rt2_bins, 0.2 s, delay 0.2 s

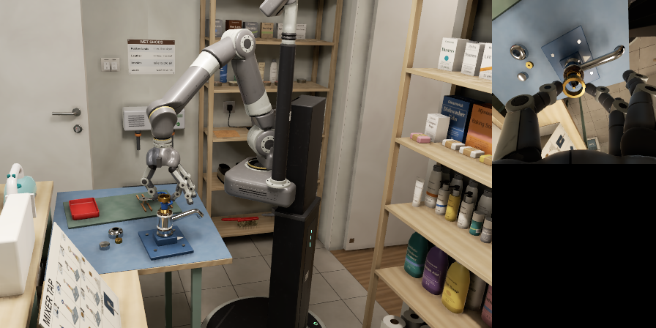R 266 400 192, -2 0 -100, -94 -34 2, 38, tips 0 -32 176, 30 95 176, 0 30 178, -30 94 176. Base. Camera -563 1661 834, 37 -87 -33, -91 -40 5

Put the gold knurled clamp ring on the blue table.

0 147 128 136 127 127 76 216 128 128 128 128 128 128 128 128 128 128 128 128 128 128 128
